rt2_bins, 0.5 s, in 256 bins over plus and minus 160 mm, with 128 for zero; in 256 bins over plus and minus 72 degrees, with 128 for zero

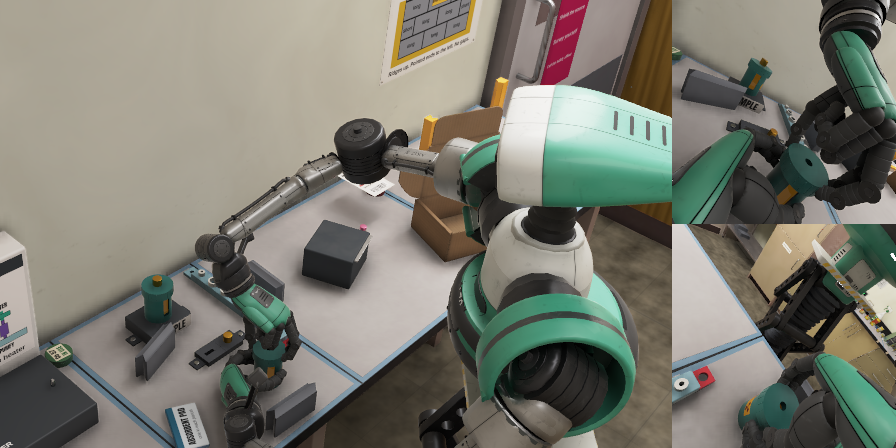R 388 -154 81, -1 8 -100, -96 29 4, 48, tips 16 15 124, 24 78 125, 6 79 125, -10 43 56, -22 42 51. L 391 -150 39, -54 -78 -30, -82 57 0, 46, tips 16 -15 124, 24 -76 126, 6 -77 125, -10 -43 56, -22 -42 51. Base. Camera 345 1024 1220, -3 -81 -58, -100 -3 9

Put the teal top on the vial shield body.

0 127 129 127 127 128 30 166 128 131 126 128 126 127 128 127 127 128 128 128 128 128 128 128 128 128 128 128 128 177 130 110 119 127 138 125 128 138 124 128 128 128 128 128 128 128 128 128
